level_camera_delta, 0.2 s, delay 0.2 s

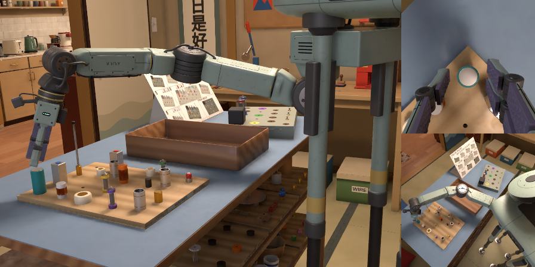R -432 327 1100, -33 94 -9, -27 0 96, 47. Base. Camera 439, -1 25 97, 100 4 0

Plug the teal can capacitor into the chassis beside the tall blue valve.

R500534500500500500493 B500500500
